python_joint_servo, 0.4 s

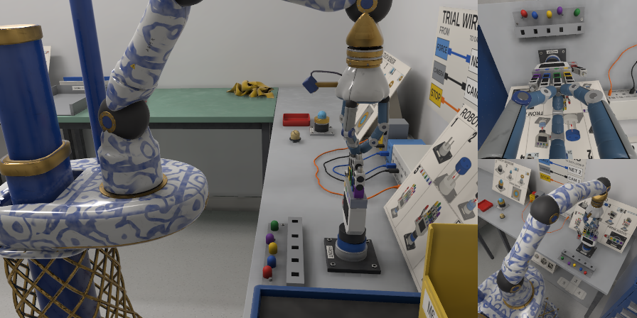R joints 26 29 11 77 -3 75 -68, 547 -156 1039, 1 3 -100, 61 79 3, 7, tips 0 -10 146, 13 7 147, -8 5 146. Torso joints 500. Base. Camera 378 -903 1311, -7 93 -37, 100 6 -4
arm.servo_j([0.449, 0.501, 0.184, 1.343, -0.056, 1.307, -1.192])
arm.gripper.move(0.007)
arm.move_thumb(0.000, -0.010, 0.146)
arm.move_index(0.013, 0.007, 0.147)
arm.move_middle(-0.008, 0.005, 0.146)
torso.move(0.500)
base.move(0.000, 0.000, 0.000)

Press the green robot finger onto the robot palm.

arm.servo_j([0.448, 0.496, 0.184, 1.336, -0.056, 1.321, -1.191])
arm.gripper.move(0.000)
arm.move_thumb(0.000, -0.001, 0.141)
arm.move_index(0.000, -0.001, 0.140)
arm.move_middle(0.003, -0.003, 0.139)
